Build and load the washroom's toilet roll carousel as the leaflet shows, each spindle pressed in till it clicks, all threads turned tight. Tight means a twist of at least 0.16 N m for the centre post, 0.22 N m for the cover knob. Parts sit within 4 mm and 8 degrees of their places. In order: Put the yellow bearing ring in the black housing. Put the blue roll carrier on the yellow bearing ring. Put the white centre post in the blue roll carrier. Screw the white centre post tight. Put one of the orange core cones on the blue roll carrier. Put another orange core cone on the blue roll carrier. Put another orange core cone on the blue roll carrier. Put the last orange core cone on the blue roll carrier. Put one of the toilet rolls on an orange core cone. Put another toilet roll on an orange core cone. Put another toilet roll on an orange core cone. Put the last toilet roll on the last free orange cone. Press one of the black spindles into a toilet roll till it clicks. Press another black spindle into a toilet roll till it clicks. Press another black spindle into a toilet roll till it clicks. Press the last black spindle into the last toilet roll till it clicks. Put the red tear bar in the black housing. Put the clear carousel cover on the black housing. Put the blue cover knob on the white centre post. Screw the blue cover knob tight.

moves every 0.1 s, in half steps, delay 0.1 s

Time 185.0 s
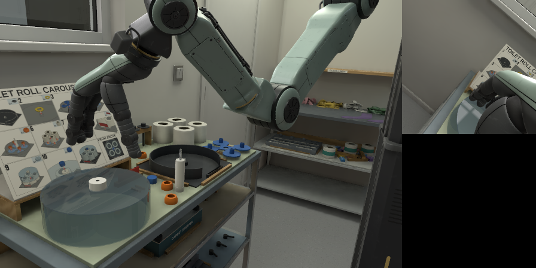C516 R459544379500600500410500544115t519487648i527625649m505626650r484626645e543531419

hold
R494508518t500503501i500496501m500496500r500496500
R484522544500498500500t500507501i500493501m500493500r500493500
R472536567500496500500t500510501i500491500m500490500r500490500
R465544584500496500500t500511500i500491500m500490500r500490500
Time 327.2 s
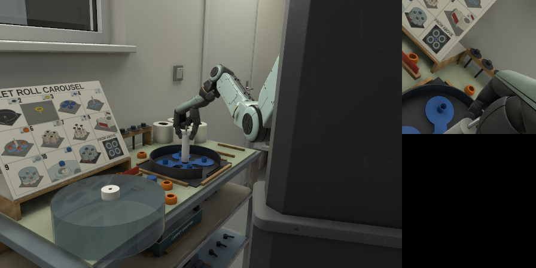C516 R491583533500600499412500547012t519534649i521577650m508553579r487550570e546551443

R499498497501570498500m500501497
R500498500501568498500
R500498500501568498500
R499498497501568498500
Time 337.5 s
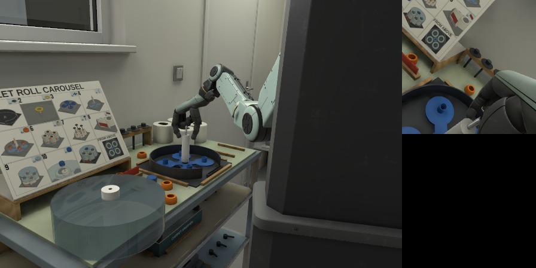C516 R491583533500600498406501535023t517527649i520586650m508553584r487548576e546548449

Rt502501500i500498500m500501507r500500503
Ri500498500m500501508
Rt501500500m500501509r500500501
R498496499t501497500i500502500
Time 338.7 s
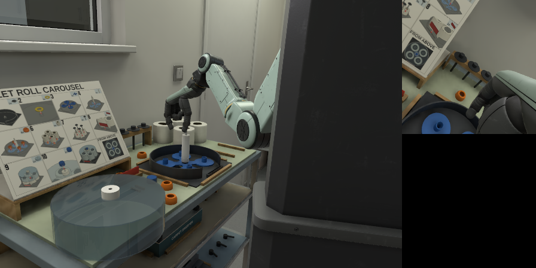C516 R481574525500600498422501563026t520524649i520587650m508552593r487548579e541552440

R462520473502536501500m500500498
R462524471500536500500
R461524472500536500500m500501499
R460524474502536501500m500501499
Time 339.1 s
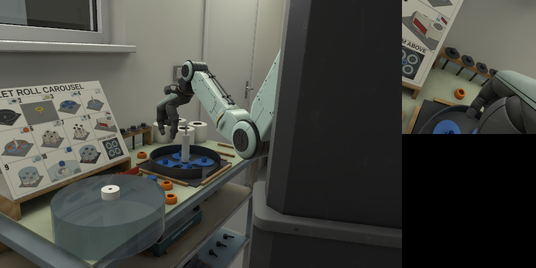C516 R472579519500600498443501582026t520524649i520587650m508552591r487548579e537555432

R461524472503536499500
R461524472501536498500
R462522473500536500500
R462524473500536500500
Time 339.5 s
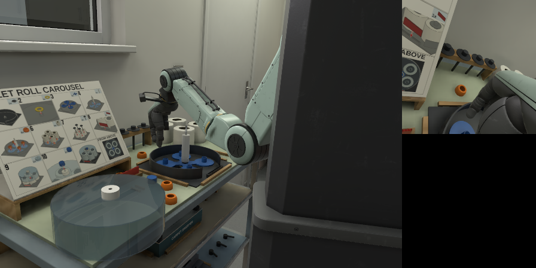C516 R463585513500600499468501595026t520524649i520587650m508552590r487548579e532555427

R460524474500536500500
R460524474502538501500
R461524472503538499500
R461522472501536498500
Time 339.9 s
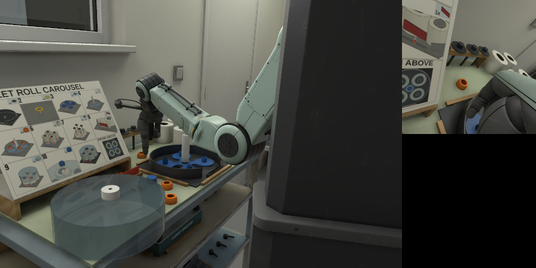C516 R454590508500600500497500600026t520524649i520587650m508553590r487548579e525553424

R461522472500536500500
R461524472500536500500
R461528472500536500500
R461528475500536500500
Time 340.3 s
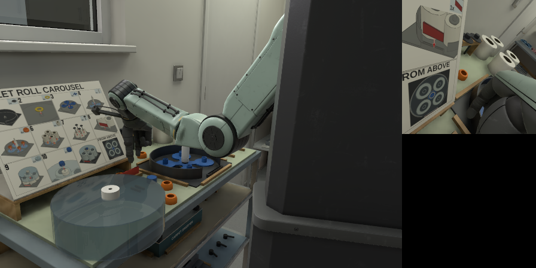C516 R446596501500600501525499597026t520524649i520587650m508553590r487548579e514548424

R461528475500534500500
R465526477500532500500
R473520479500528500500
R480514483500520500500
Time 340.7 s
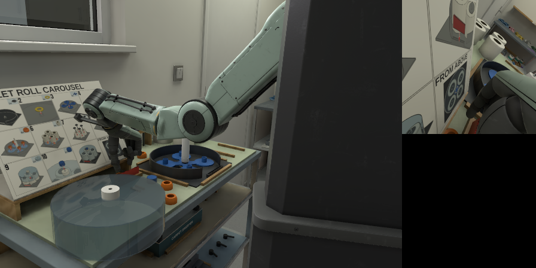C516 R438602496500600501548499588026t520524649i520587650m508553590r487548579e502539426

R491508492
R497502498499502502500
hold
hold
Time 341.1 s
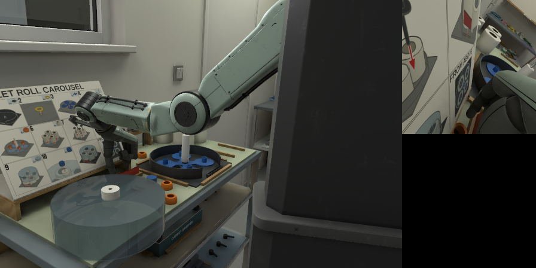C516 R436603495500600501552499585026t520524649i520587650m508553590r487548579e500537426

hold
hold
R500502500
hold
R500502500
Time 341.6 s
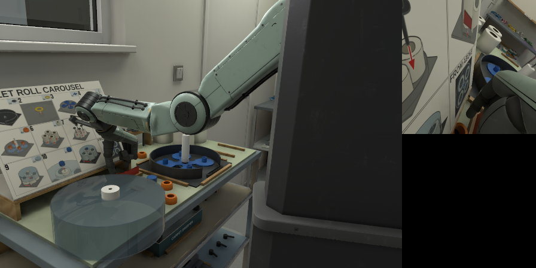C516 R436603495500600501552500585026t520524649i520587650m508553590r487548579e500537426

hold
hold
hold
R500516500
R501534503
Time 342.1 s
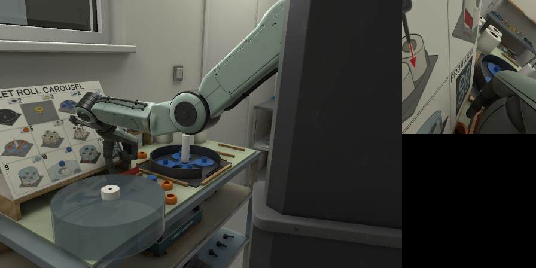C516 R436604495500600501552500585026t520524649i520587650m508553590r487548579e500537427

R501534503
R500526500
R501514498
hold
